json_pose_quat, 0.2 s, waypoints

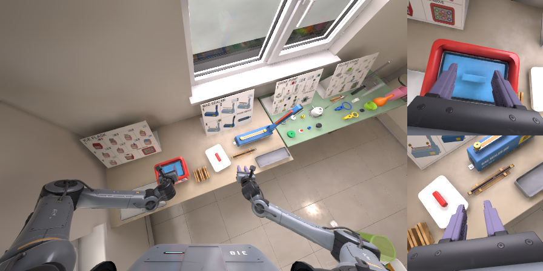R 335 -243 195, 64 -6 -77, -9 -100 0, 33. L 318 208 232, 53 19 -82, 34 -94 0, 63. Base. Head 0 69. Camera 216 0 1074, 36 0 -93, 0 -100 0
{"right": {"position": [0.335, -0.243, 0.195], "rotation": [0.016, 0.939, -0.041, 0.340], "gripper": 0.033}, "left": {"position": [0.318, 0.208, 0.232], "rotation": [0.049, -0.941, -0.164, -0.293], "gripper": 0.063}, "base": [0.000, 0.000, 0.000], "head": [0.001, 1.199]}

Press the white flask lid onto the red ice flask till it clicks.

{"right": {"position": [0.354, -0.213, 0.172], "rotation": [-0.009, 0.940, 0.030, 0.340], "gripper": 0.050}, "left": {"position": [0.311, 0.226, 0.246], "rotation": [0.050, -0.941, -0.164, -0.292]}, "head": [0.010, 1.198]}
